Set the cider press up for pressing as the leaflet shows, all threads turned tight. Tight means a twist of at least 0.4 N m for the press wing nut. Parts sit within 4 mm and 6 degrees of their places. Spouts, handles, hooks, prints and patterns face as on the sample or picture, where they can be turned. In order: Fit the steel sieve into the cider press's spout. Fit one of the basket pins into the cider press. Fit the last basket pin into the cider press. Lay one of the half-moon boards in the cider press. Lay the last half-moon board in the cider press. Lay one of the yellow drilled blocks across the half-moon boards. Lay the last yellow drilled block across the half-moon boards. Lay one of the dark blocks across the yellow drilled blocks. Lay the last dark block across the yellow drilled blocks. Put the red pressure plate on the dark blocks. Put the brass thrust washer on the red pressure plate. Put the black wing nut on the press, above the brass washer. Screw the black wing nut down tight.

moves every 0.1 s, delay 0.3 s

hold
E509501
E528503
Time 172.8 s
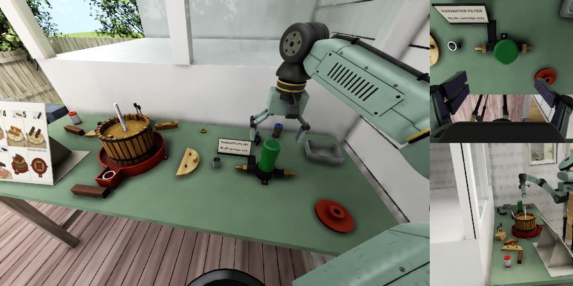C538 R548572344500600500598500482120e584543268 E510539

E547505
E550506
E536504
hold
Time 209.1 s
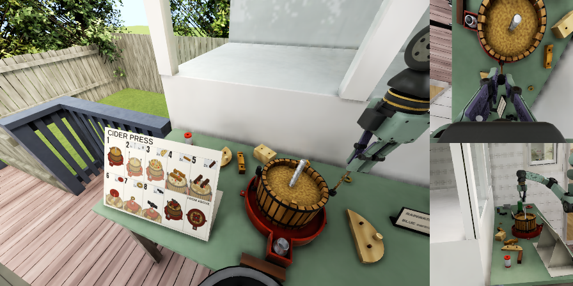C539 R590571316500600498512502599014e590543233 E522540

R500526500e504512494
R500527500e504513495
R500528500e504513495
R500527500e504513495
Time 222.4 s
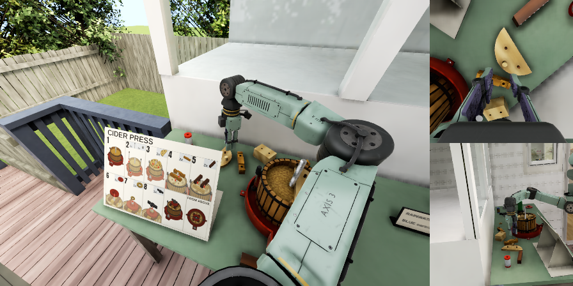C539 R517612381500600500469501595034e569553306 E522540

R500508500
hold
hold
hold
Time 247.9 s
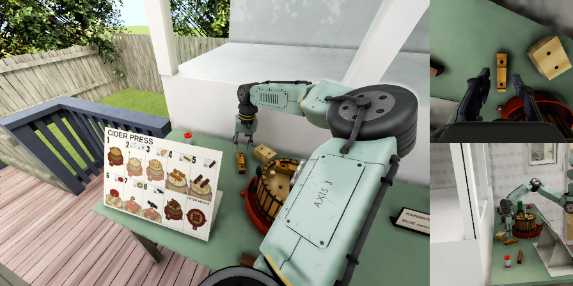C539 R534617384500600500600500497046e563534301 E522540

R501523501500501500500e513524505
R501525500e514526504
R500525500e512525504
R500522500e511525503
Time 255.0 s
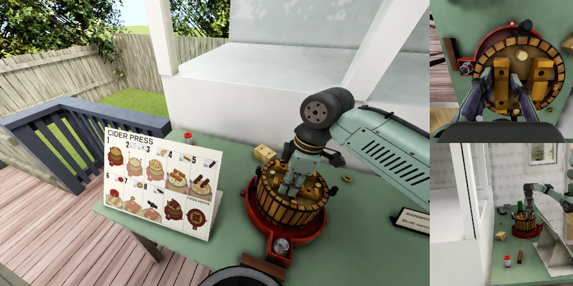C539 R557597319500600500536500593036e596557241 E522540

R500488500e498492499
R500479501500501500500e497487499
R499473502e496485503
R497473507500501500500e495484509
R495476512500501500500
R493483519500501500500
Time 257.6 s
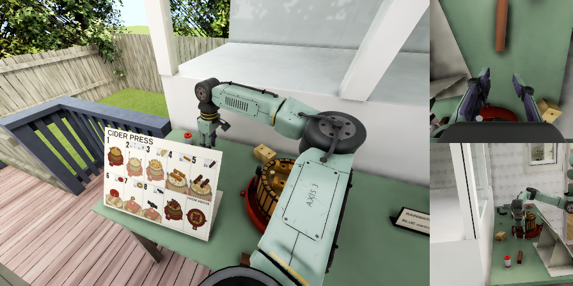C539 R493613379500600499552501585046e555554317 E522540

R469515517501502501500
R478510513
R486507508
R494503504
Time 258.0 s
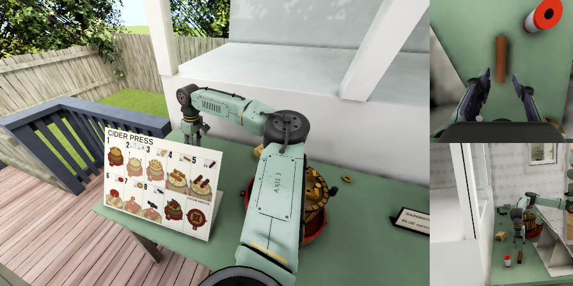C539 R478621388501600499555500583046e542558325 E522540

R498501501
hold
hold
R501506500
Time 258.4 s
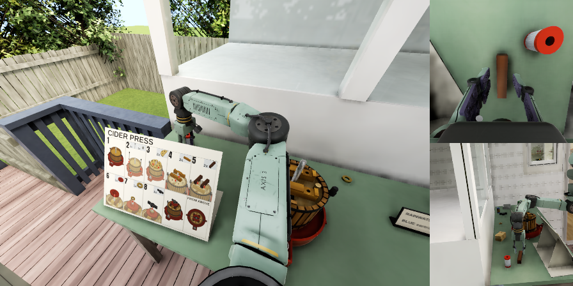C539 R471624392500600500556500583046e536561329 E522540

R501513501
R501519501
R500521501e499507502
R500518500
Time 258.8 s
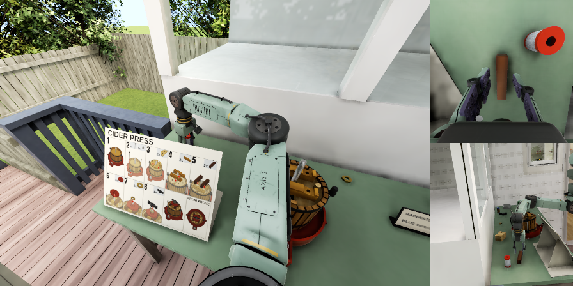C539 R471626392500600500556500583046e536561329 E522540

R500512499
R500506500
R500502500
hold
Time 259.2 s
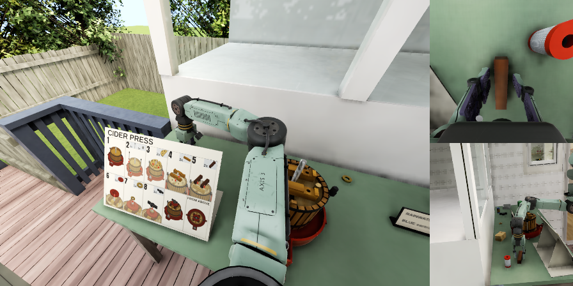C539 R471634392500600500556500583046e536565329 E522540

hold
R500500500500500500469
hold
hold
hold
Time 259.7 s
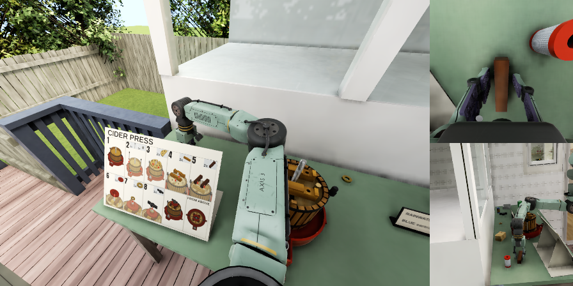C539 R471634392500600500556500583046e536566329 E522540

hold
hold
hold
hold
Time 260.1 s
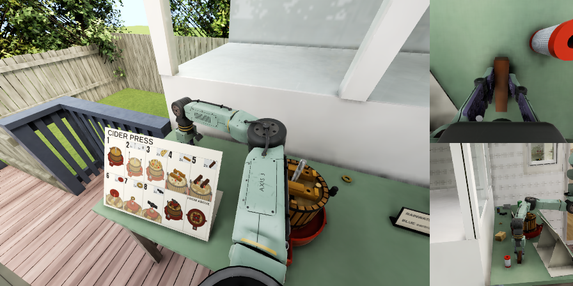C539 R471634392500600500556500583026e536566329 E522540

hold
hold
R500495500
R501489500
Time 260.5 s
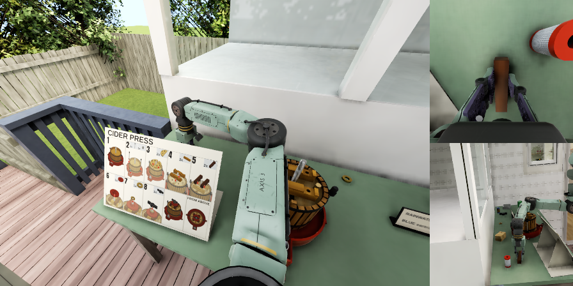C539 R471634392500600500556500583025e536566329 E522540

R505482497500503500500
R511478493500506500500
R521474487500510500500e521481488
R530471482499513499500e529476481
R536470478499516500500e533477478
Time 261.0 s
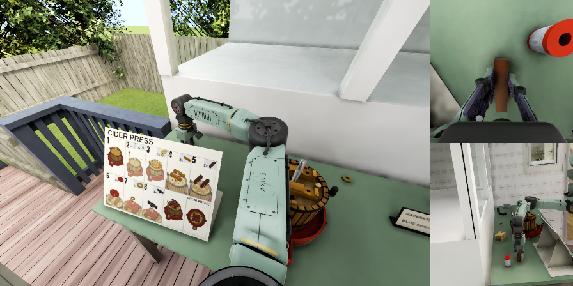C539 R472630391500600500557500582025e537564329 E522540

R538470476499517500500e535479474
R539471475499516500500e536487474
R540471475499517500500e536493473
R541472475499517500500
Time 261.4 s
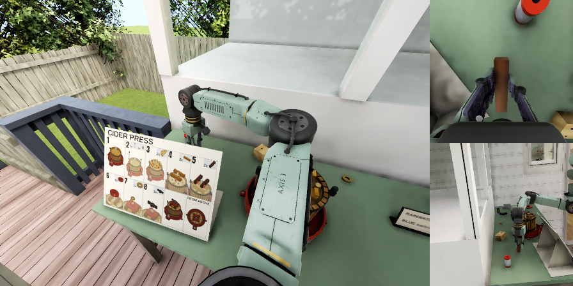C539 R483618384500600500571500570025e549555321 E522540

R540472475499517499500
R540471475499517499500e530497470
R540472475499517500500e528500470
R542472475499518500500e526494466
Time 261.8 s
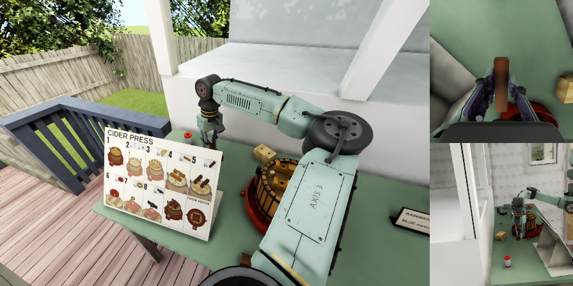C539 R500606374499600501586500551025e564550309 E522540

R541472475499517500500e521487463
R539471475500517500500e518486462
R539472476500517500500e516487462
R540472475499517500500e513487463
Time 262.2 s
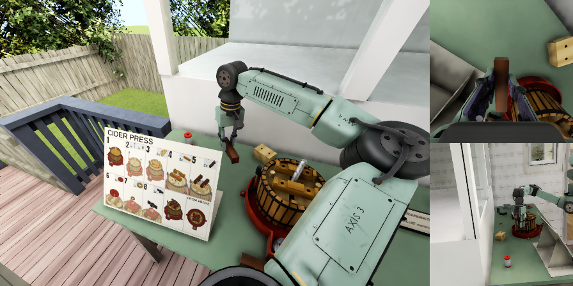C539 R517594363500600500596500527025e576547295 E522540

R541473475499517500500e511488462
R541475474499517500500e510490462
R539480475499515500500e508493464
R533489478499513499500e507496468
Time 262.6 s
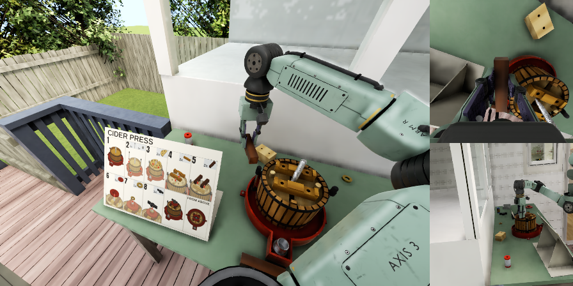C539 R534582352500600501600500503025e583542279 E522540

R527498480500511499500e507501473
R520510483500510500500e508505476
R516520485500510500500
R512526488499509500500
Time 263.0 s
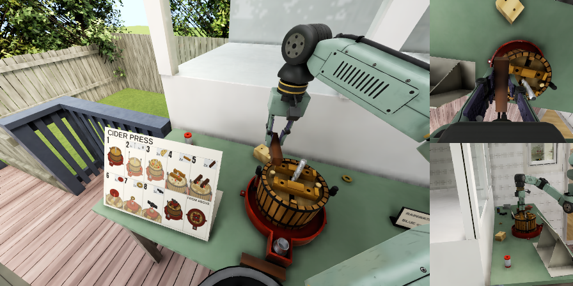C539 R550574342500600500598501480025e587539263 E522540

R509527490499507500500
R505523494500504500500
R501516497
R500508499
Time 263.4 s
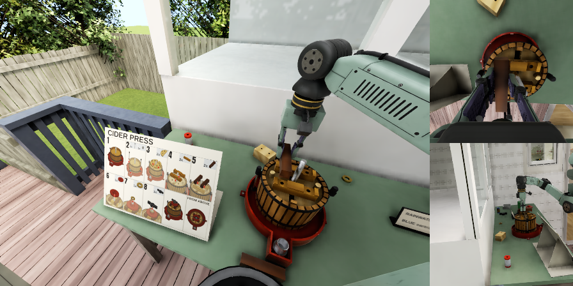C539 R557581335500600500594500466025e590542254 E522540

hold
hold
hold
R500502500e499497499
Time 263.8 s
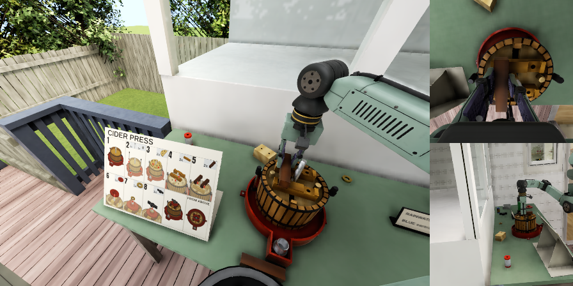C539 R558589333500600500593500463025e592546251 E522540

R500505500
R500506500
R500506500
hold
R500501500
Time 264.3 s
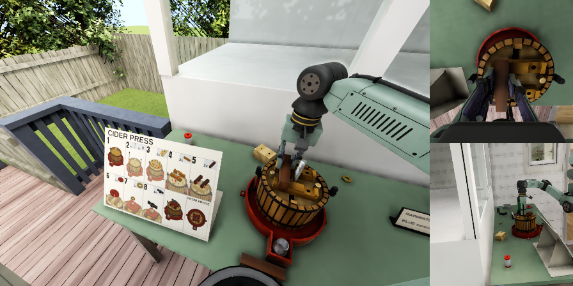C539 R558590334500600500593500463025e592546251 E522540

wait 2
R500501500
R500503500500501500510
R500503500
R500501500500500500500
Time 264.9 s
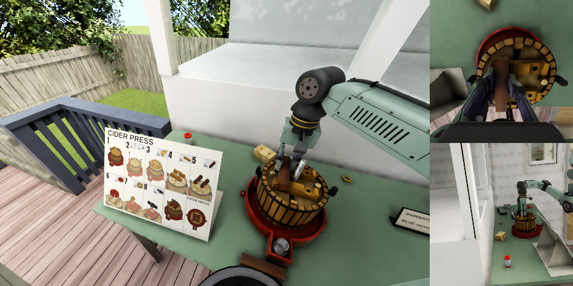C539 R558592334500600500593500463025e592546251 E522540

hold
hold
hold
R500495500
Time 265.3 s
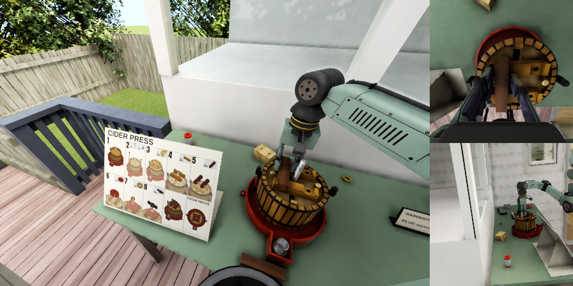C539 R558592334500600500593500462036e593547251 E522540

R500489500
R499481500500499500500
R497476499500497500500
R491473498500494500500e494488503
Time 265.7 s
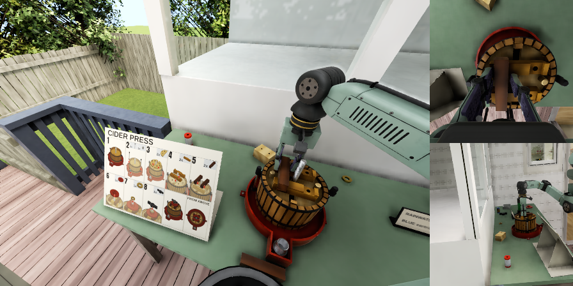C539 R558590334500600501593500463035e592546251 E522540

R484471497500491500500e492486505
R475473495500489500500e492487508
R466476493500488500510e493488511
R458481492500486500500e492488514
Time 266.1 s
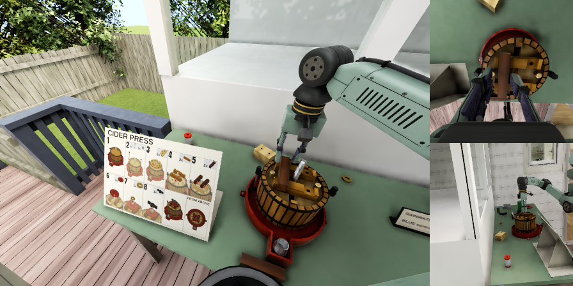C539 R556580333500600501595500468035e591543252 E522540

R453486491499485500500e491488516
R450490490499485500500e490489519
R450492490500486501500e493498527
R451493490500486501500e493504534
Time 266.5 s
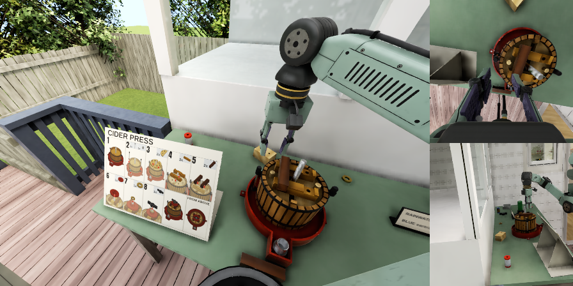C539 R538570330500600501599500490045e586536258 E522540

R452494491500486501500
R458496492500488500500
R467497493500491500500e490499524
R478499495499495501500e494506522
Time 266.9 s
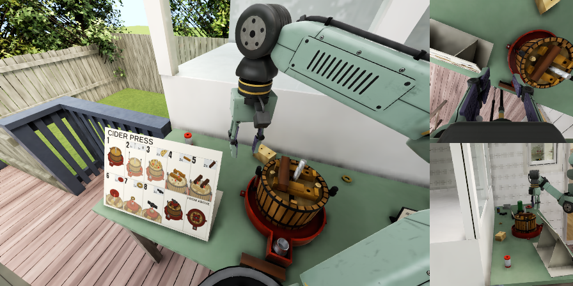C539 R519567326500600501600500509045e584535267 E522540

R485501498e497507517
R493501499e498504509
hold
hold
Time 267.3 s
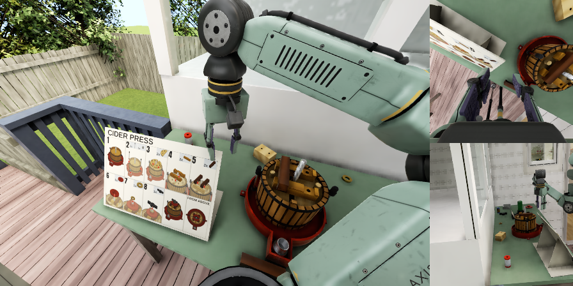C539 R507566323500600500598500520045e579534277 E522540

hold
hold
B500498500
B500493500
R500500500 B500488500
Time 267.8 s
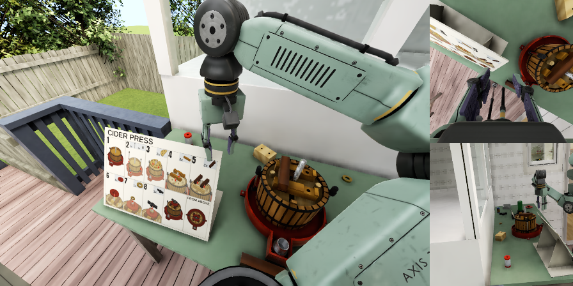C539 R506566323500600500598500519045e579535280 E522540

B500484500
B500480500
B499476499
B499472499
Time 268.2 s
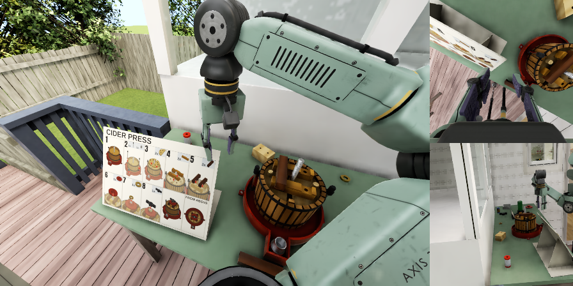C539 R505566323500600500598500519045e580535279 E522540

B499468500
B500465500
B500463499
B500461499
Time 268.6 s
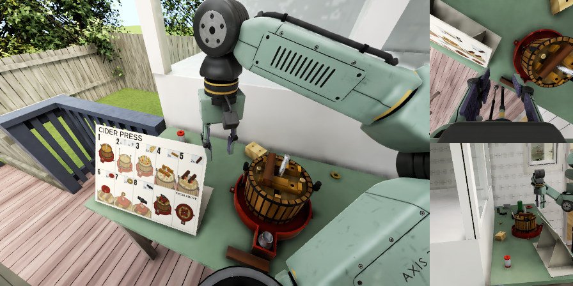C539 R505566323500600500598500519045e579535280 E522540

B499459500
B499456500
B499456499
B500455499
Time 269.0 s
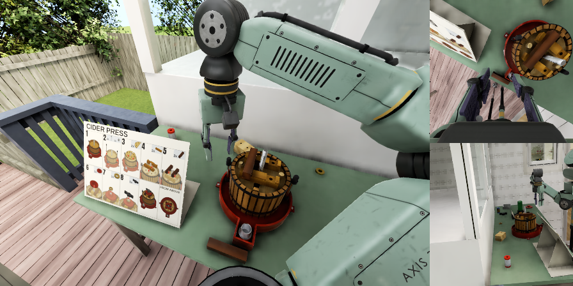C539 R505566323500600500598500519045e579535280 E522540

B500455499
B499456500
B499458500
B499459499
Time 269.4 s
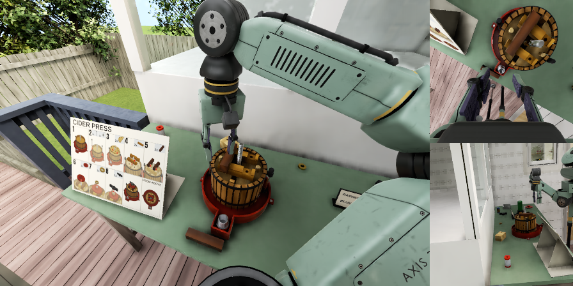C539 R505566323500600500598500519045e579535280 E522540

B500461499
B500463499
B500466500
B499469500
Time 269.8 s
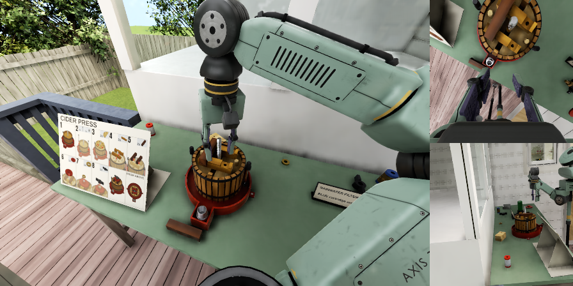C539 R505566323500600500598500519045e579535280 E522540

B499473500
B499477500
B500481500
B500485500
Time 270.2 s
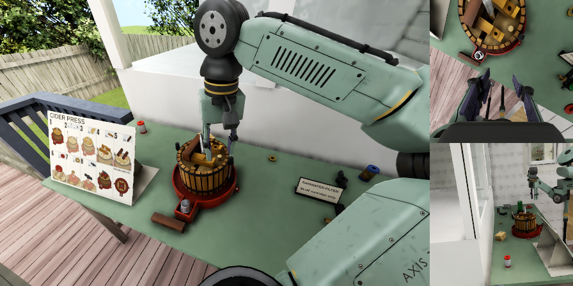C539 R505566323500600500598500519045e580535279 E522540

B500490499
B500495499
hold
hold
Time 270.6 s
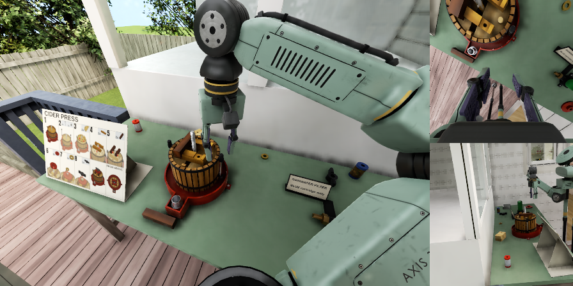C539 R505566323500600500598500519045e579535280 E522540

R496504500500498500500
R492508499500496500500
R484516497500491500500
R476523496500487500500
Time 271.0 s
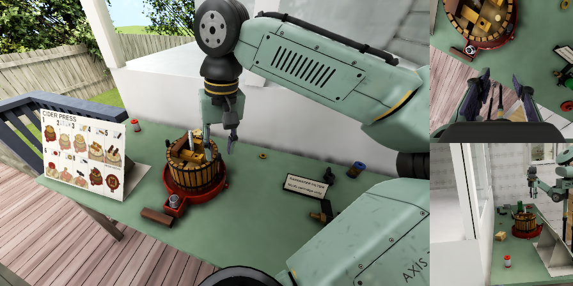C539 R505566323500600500598500519045e579535280 E522540

R470529496500484500500
R468532496500483500500
R466533495500482500500e485508528
R466533495500482501500e482508528
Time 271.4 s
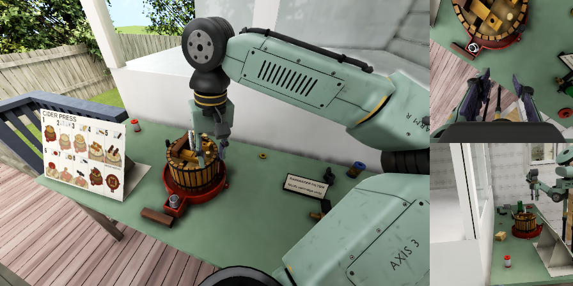C539 R497574322500600500594500534045e576538288 E522540

R465534494500481501500e480509529
R466533495500482501500e478513531
R465534495500481501500e475527539
R466533495500482500500e472530539
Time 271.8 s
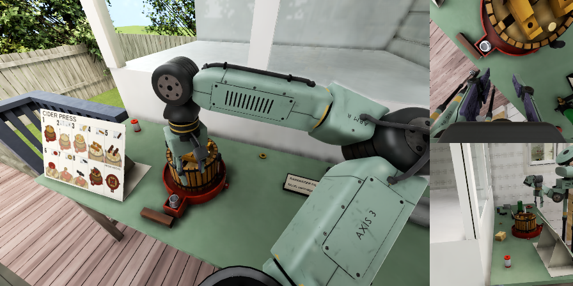C539 R485587320500600500584500555045e571541297 E522540

R466533495500482500500e470522532
R466533495501482501500
R465534495501482501500
R466533495500482501500
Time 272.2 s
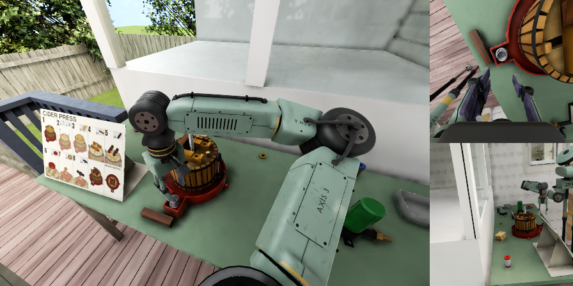C539 R470601318500600499566500575045e559550313 E522540

R472527496500485500500
R477522497500488500500
R483516498501493501500
R489511499500497501500e490502504
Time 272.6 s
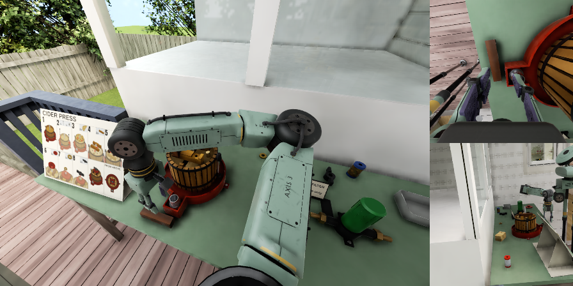C539 R456615316500600500543500590045e545557324 E522540

R495505499e496498501
Re499499500
hold
hold
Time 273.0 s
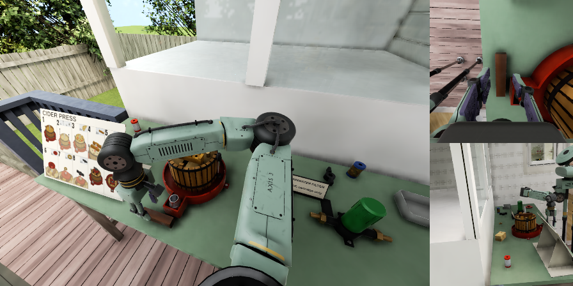C539 R447623315500600500532500595045e536560328 E522540

hold
hold
R500506500
R500513500
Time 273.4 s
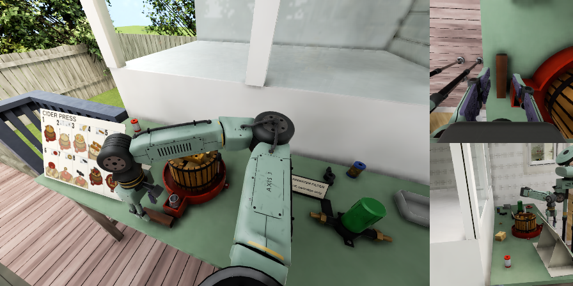C539 R447623315500600500532500595045e537560328 E522540

R499519500
R499521500
R500519500
R501513500
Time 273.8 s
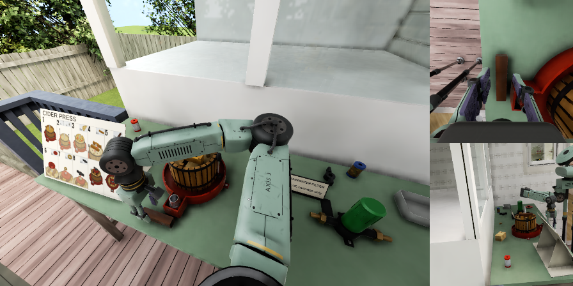C539 R447628315500600500532500595045e536563329 E522540

R500506500
hold
hold
hold
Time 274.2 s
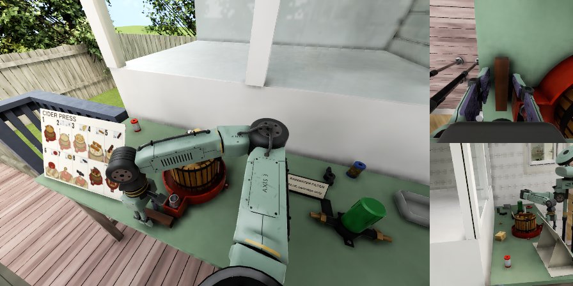C539 R447634315500600500532500595045e536566329 E522540

R500500500501500500469
hold
hold
hold
hold
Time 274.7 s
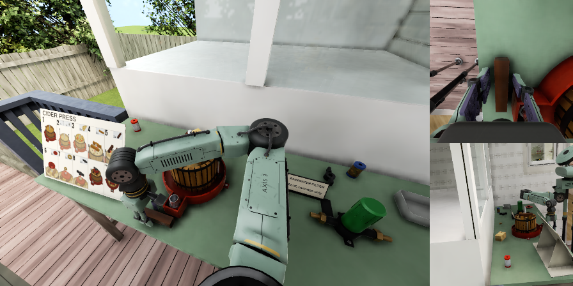C539 R447634315500600500532500595044e536566329 E522540

hold
hold
hold
hold
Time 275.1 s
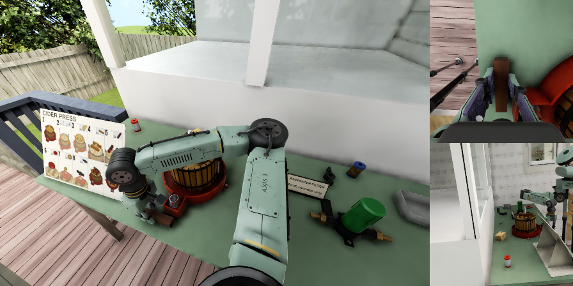C539 R447634315500600501532499595026e536566329 E522540

hold
R500495500
R500488501
R501479501e502488497
R501471501e503483496
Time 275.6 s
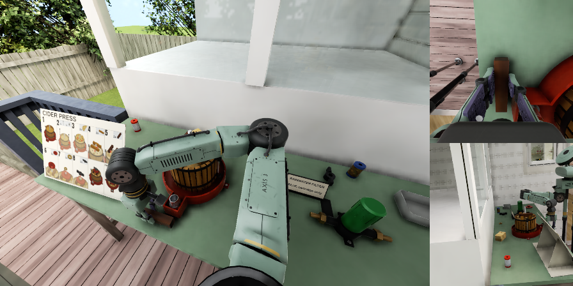C539 R447634315500600500532500595025e536566329 E522540

R502460502e504482495
R504451503e505479493
R507448506e507478491
R509449509e508478490
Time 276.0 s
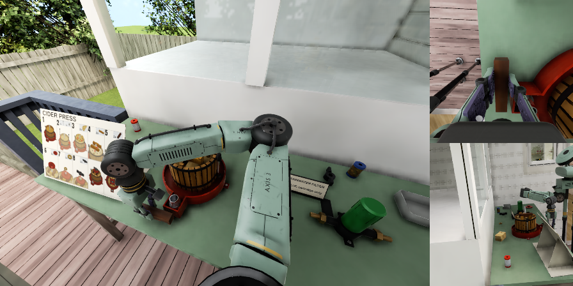C539 R447624315500600501532499595025e537559328 E522540

R511457510499498500500
R512464511499494500500
R512474511500488499500
R511481511500484499500
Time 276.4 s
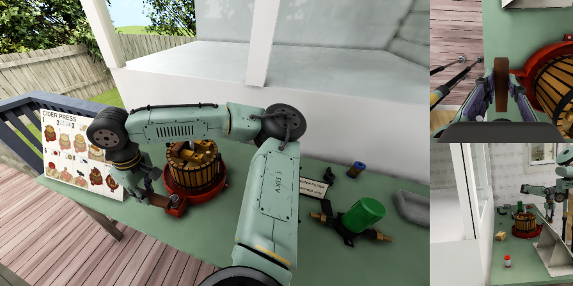C539 R450605317500600501532500595025e540552325 E522540

R511485511500482499500
R512486511500481500500e507503498
R512489512501481500500e510496494
R513490513501481500500e511491491
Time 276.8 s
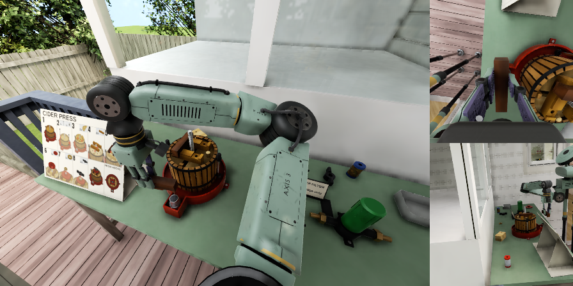C539 R455592323500600500514500599025e544552323 E522540

R514491514500481500500e511496493
R515493514500482500500e511497493
R516496514500482499500e512495492
R515497514500481499500e511499494
